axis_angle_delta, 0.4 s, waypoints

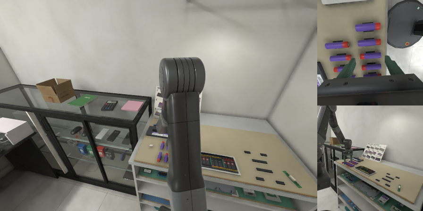R 420 145 914, 0 -1 -100, -98 -18 0, 77. Base. Camera -85 35 1552, 80 33 -50, 38 -93 0

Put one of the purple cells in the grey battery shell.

position: -0.2 0.0 -2.5; rotation: 0.54 0.41 -0.73 0.4
base: 0.0 0.0 0.0
